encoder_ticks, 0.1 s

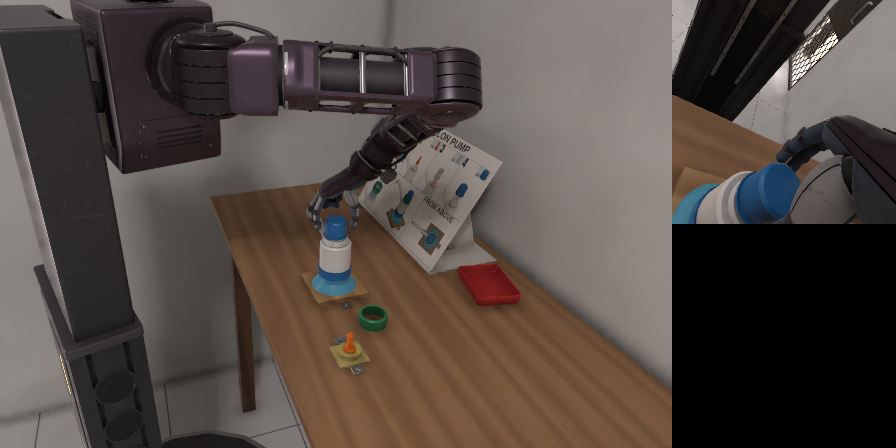R joints 90 31 -124 103 127 -53 -97, 349 -56 155, 0 0 -100, -82 58 0, 55, tips 12 6 104, 20 73 106, 6 73 105, -8 34 56, -18 33 50. Torso joints 783. Base. Camera -197 -795 637, 53 71 -47, 81 -58 3
3072,2402,642,3215,3489,1441,940,55,12,6,104,20,73,106,6,73,105,-8,34,56,-18,33,50,783,0,0,2048

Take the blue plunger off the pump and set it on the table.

3073,2403,642,3216,3489,1441,940,46,12,11,104,20,70,106,6,68,105,-8,34,56,-18,33,50,783,0,0,2048
